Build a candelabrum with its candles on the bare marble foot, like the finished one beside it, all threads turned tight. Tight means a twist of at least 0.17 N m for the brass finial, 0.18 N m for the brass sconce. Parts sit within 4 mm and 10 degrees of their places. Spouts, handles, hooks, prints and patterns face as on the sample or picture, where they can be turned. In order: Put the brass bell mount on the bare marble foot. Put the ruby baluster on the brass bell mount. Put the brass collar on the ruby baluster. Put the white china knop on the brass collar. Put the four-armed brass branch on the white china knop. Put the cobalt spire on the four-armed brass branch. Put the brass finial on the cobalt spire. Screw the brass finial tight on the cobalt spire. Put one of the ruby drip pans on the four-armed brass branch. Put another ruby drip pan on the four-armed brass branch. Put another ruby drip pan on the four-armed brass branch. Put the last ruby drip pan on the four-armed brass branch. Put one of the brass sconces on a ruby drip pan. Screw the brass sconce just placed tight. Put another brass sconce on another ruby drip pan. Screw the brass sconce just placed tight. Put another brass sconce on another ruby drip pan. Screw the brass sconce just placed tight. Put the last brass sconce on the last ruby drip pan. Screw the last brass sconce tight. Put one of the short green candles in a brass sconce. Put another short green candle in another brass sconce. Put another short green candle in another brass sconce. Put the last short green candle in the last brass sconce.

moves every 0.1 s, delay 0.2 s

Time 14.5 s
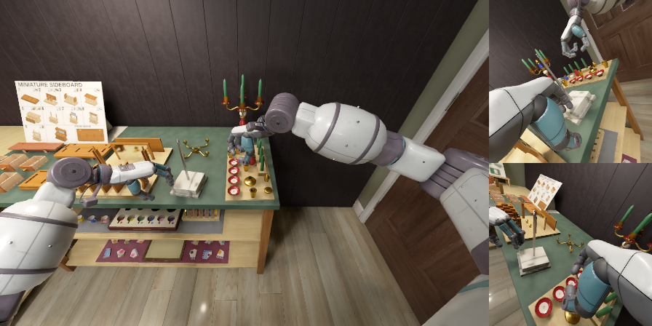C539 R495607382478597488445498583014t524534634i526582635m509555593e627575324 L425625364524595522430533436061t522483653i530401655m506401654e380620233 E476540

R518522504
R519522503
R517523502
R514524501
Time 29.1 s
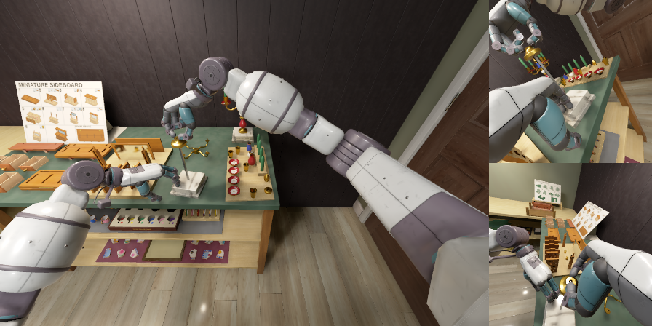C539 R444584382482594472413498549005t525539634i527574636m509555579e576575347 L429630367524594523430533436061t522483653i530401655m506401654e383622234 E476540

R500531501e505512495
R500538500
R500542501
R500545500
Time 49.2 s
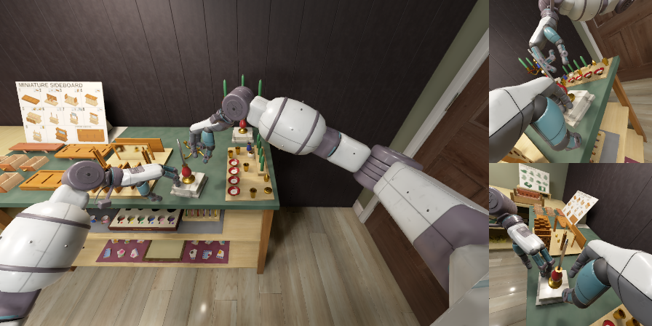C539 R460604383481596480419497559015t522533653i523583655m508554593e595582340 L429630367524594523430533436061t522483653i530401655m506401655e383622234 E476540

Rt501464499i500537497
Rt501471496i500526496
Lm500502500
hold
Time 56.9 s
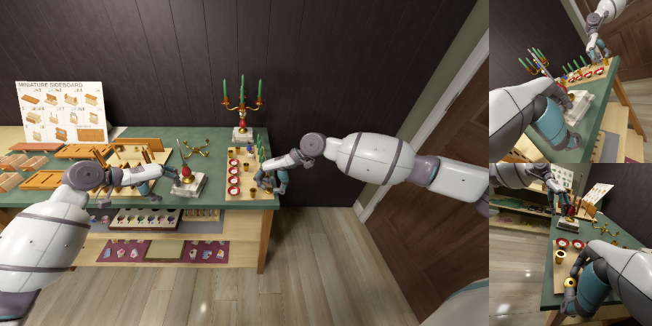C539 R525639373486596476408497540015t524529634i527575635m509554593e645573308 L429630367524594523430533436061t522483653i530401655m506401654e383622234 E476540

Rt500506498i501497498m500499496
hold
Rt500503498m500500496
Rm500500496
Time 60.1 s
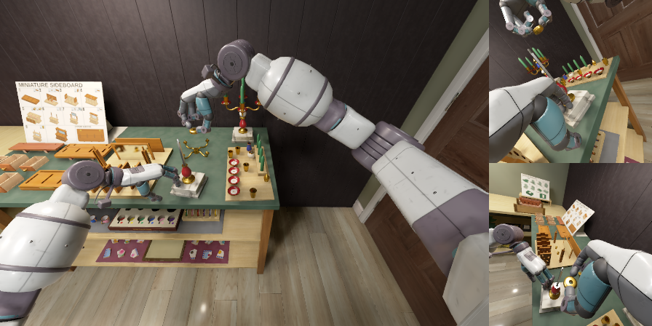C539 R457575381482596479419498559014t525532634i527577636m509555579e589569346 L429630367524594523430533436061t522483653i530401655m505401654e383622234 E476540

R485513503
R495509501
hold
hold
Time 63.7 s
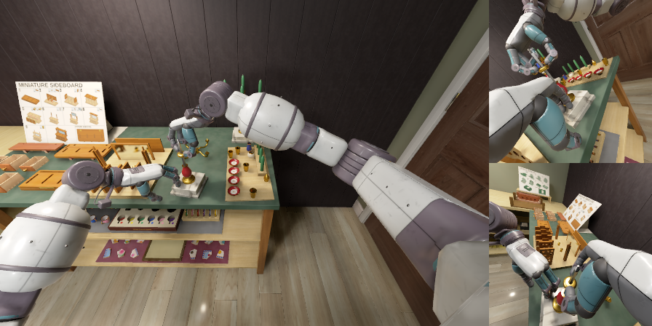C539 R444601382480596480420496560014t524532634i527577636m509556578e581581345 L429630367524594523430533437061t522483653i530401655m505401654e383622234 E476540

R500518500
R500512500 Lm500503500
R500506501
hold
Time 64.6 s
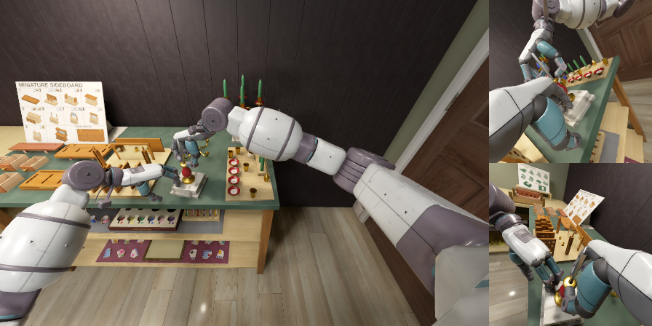C539 R444612382480596480420496560014t524532634i527577636m509556578e582586342 L429630367524594523430533436061t522483653i530401655m505401654e383622234 E476540

Rt500498500i500501500
Rt500498500i500502500
Rt500497500i500504500m500500501 Lm500502500
Rt500495500i499509500m500499507
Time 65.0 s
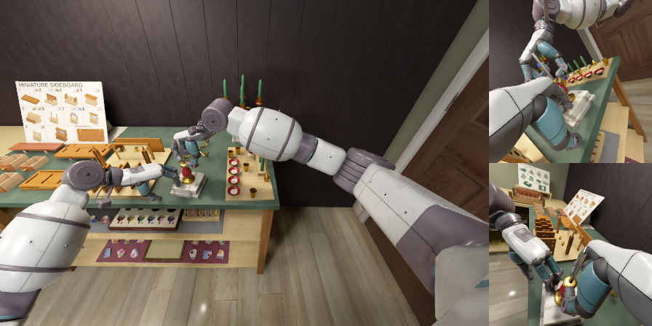C539 R444612382480596480420496560016t524530634i527578636m509556578e582586342 L429630367524594523430533436061t522483653i530401655m506402655e383622234 E476540

Rt500497500
Rt500499499m500500507
Rt500502499m500500507 Lm500502500
Rt500503499m500500507
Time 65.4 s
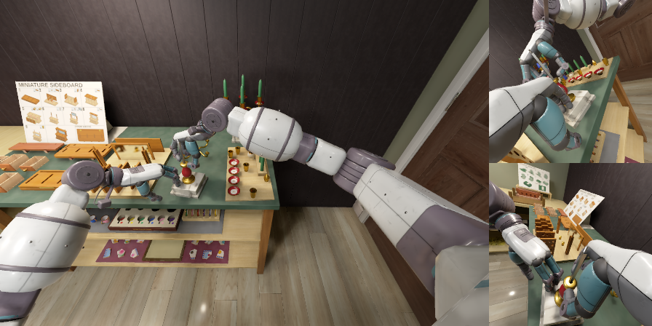C539 R444612382480596480420496560024t524526634i526586636m509555584e582586342 L429630367524594523430533436061t522483653i530401655m506402655e383622234 E476540

R500500500
R502495500m500500503
R507490499
R516487498
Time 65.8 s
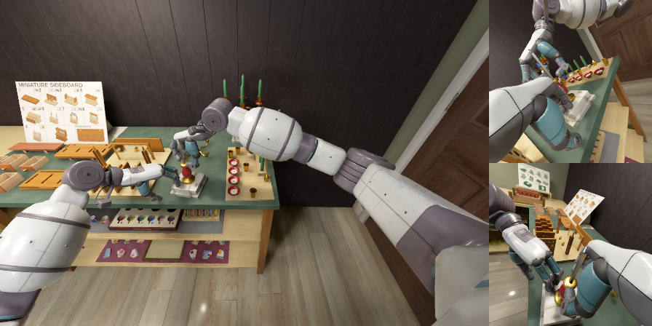C539 R444612382480596480420496560022t524528633i526587636m509555592e582586342 L429630367524594523430533436061t522483653i530401655m506401654e383622234 E476540

R525489498
R534492500
R538495504 Lm499502500
R534497510e528492493
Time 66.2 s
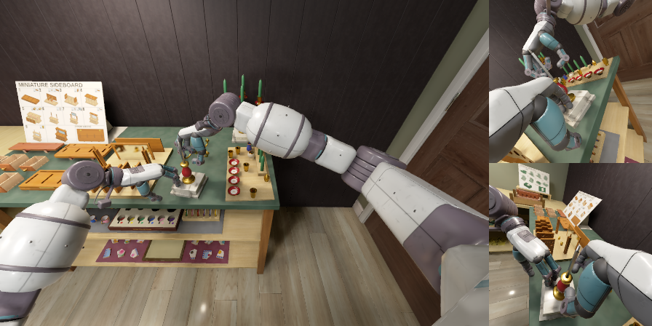C539 R451607381480596480420496560021t524529633i526587636m509554593e588584342 L429630367524594523430533436061t522483653i530401655m506401654e383622234 E476540

R525498514e519492496
R513499510
R504500505
hold
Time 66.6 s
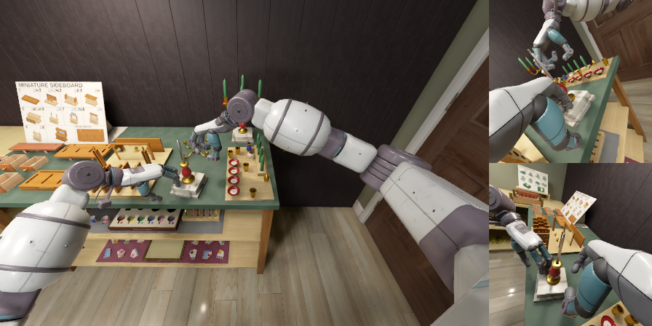C539 R464605385480596480420496560021t524529633i526587636m509554593e599581339 L429630367524594523430533436061t522483653i530401655m505402654e383622234 E476540

Lm501502501
Lm501502501
Rt500499502i499502502
Rt501493510i498510511 L500505500
Rt501479519i496526518
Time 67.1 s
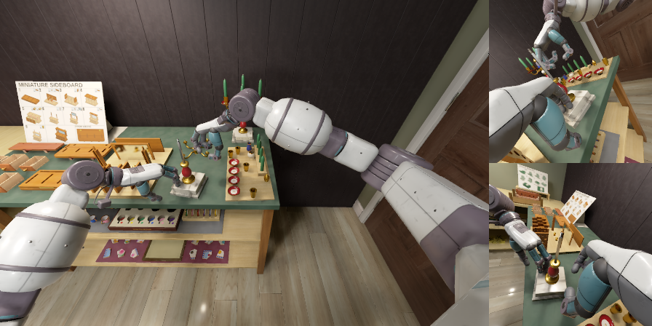C539 R464605385480596480420496560021t524529633i526587636m509554593e599581339 L429630367524594523430533436061t522483653i530401655m506401654e383622234 E476540

Rt501467517i497533514
Rt498467509i499527506
hold
Rt497491499i500507499
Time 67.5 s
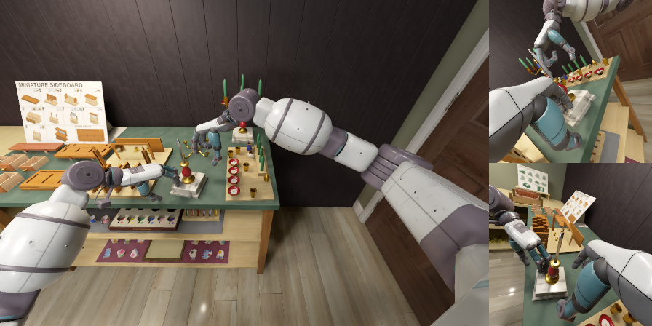C539 R464605385480596480420496560064t525502653i521619654m509554593e599581339 L429630367524594523430533436061t522483653i530401655m506401655e383622234 E476540

Rt498496499
hold
hold
R504501505502503497500t500503501i500497501 Lm500502500
R508502509504505494500t500506501i500493501
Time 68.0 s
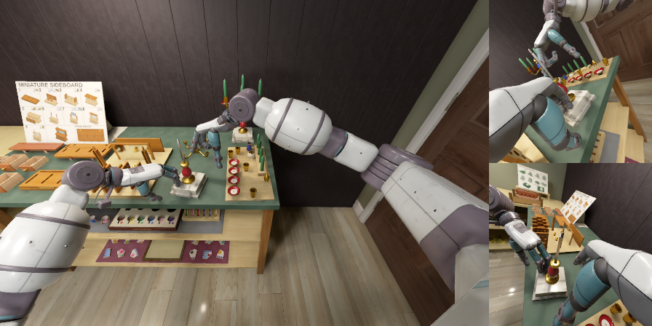C539 R464605385480596480420496560084t522487652i521628653m509554593e599581339 L429630367524594523430533436061t522483653i530401655m506401655e383622234 E476540

R511501513506507492500t500510501i500491501 L500504500
R512502513506507491500t500511500i500490500
R512501514506508490500t500511500i500494499
R512502513506508490500t499510500
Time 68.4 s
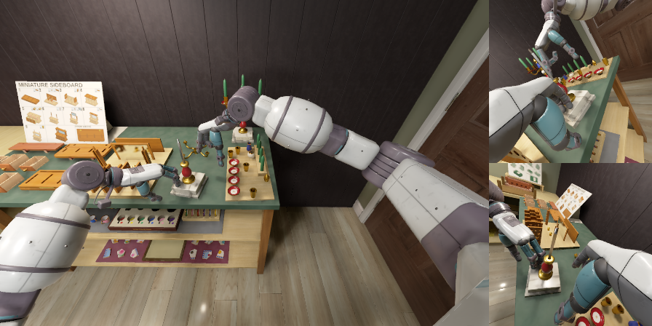C539 R468606389487598486424499565070t522495653i522616657m509554593e600579339 L429630367524594523430533436061t522483653i530401655m506401654e383622234 E476540

R512502513506508491500t500510500i500496499
R512501514506507491500t500511500i500493499
R512501514506507490500t500511500i500491500
R512502514506508490500t500510500i500490500
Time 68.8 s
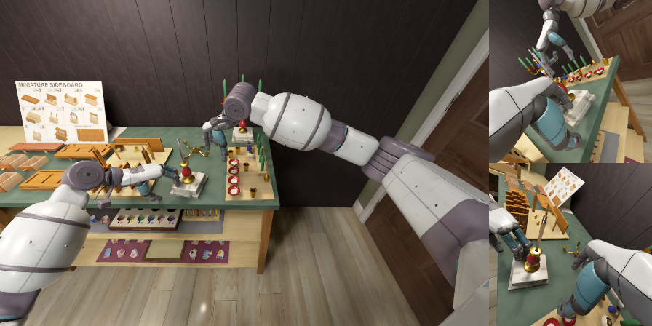C539 R473606394497600494431502572056t521506653i522611655m509554593e599576341 L429630367524594523430533436061t522483653i530401655m506401654e383622234 E476540

R511502513507508490500t500510500i500489500
R511502513507507490500t500509500i500489500 Lm499502500
R511502513506507490500t500499500i500499500e493492505
R512503514506508490500t500503499i500496499m500500498e493492505
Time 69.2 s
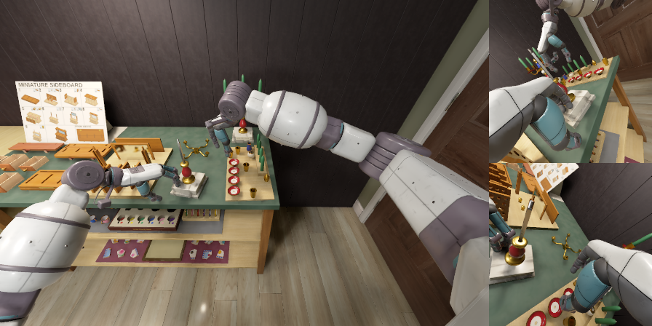C539 R479607401511599504440504580035t522520653i522597655m509554593e596574342 L429630367524594523430533436061t522483653i530401655m506401654e383622234 E476540

R512502515506508491500t500499500i500497500m499500500e493494504
R512503514506507491500t500504500i500495500e492496504
R512502514506507490500t500499500i500501500m500500501e491495504 Lm500502501
R512503514506508490500t500505500i500497500m500500499 Lm501502501
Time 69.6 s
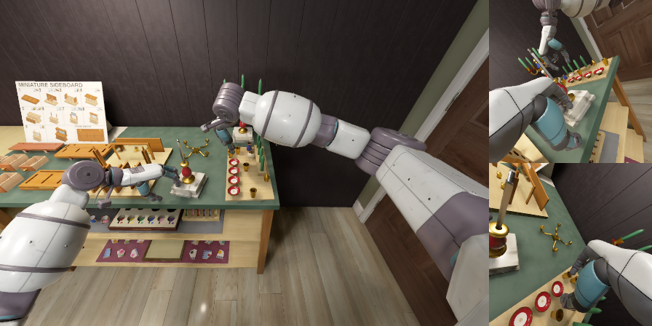C539 R484608406525596509450504586030t521523653i522592654m508554592e594571344 L429630367524594523430533437061t522483653i530401655m505401654e383622234 E476540

R511503515506508490500t500501500i500499500m500500501
R513506515506507490500i500499500
R514506516507507490500t500504500i500496500m500500499
R516508517507507491500t500501500i500499500m500501500
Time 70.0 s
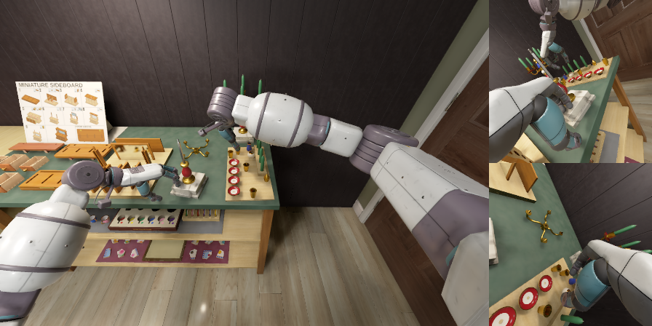C539 R489608411537592513459503591026t522525653i522591655m508554592e590570346 L429630367524594523430533436061t522483653i530401655m506401655e383622234 E476540

R518511519506508491500t500502500i500497500 Lm500502500
R521515520506507491500t500499500i500501500m500500501e496501501
R522520521505506492500e499501500
R523523520504504494500
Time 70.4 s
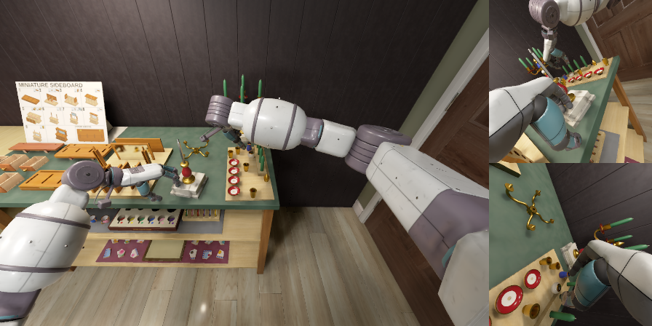C539 R497612419551584516470500595024t522527653i522589655m508555592e587570347 L429630367524594523430533436061t522483653i530401655m506401655e383622234 E476540

R521524517
R518521514501501499500
R511513509
hold
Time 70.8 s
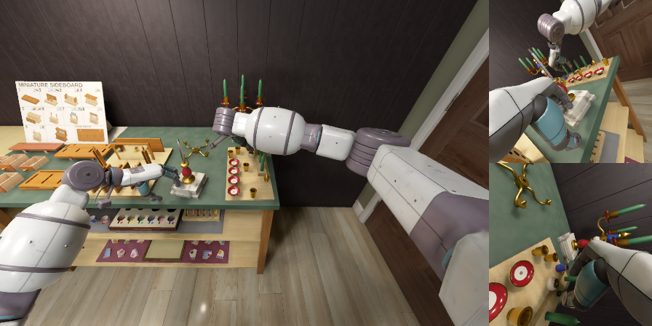C539 R506620427558580517475497597025t522526653i522590655m508554593e587572346 L429630367524594523430533436061t522483653i530401655m506401654e383622234 E476540

hold
hold
hold
R499509500
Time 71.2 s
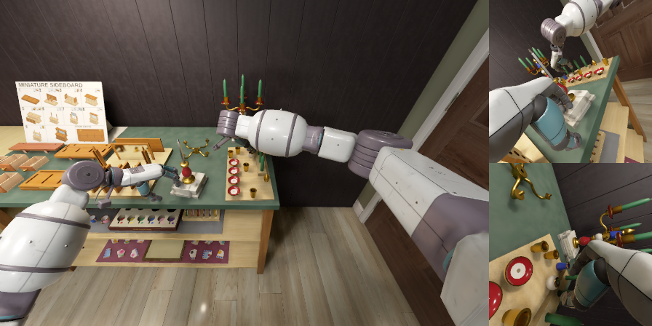C539 R508622428558580518475497597025t522526653i522590655m508554593e589573345 L429630367524594523430533436061t522483653i530401655m506401655e383622234 E476540

R498518500 Lm500503500
R498525500
R499524501e497507499
R500522500
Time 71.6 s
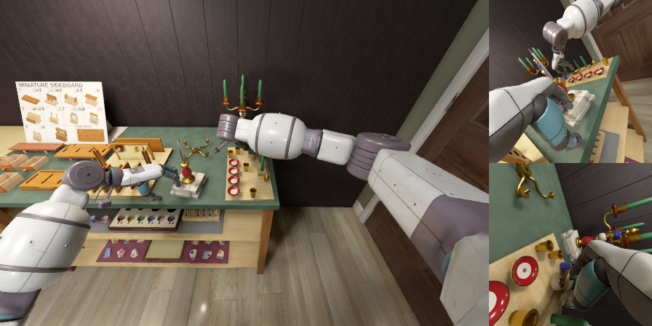C539 R508627428558580518475497597025t522526653i522590655m508554593e588574345 L429630367524594523430533436061t522483653i530401655m506401654e383622234 E476540

R500516500
R500509500
hold
hold
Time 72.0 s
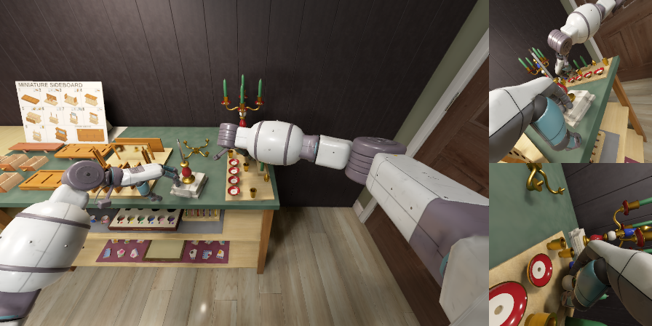C539 R508634428558580518475497597025t522526653i522590655m508554593e587577344 L429630367524594523430533436061t522483653i530401655m506401654e383622234 E476540

Rt500502500i500498500
Rt500505500i500495500
hold
Rt500504500i501495500
Rt500504500i501495500
Rt499500500i500499500 Lm500502500
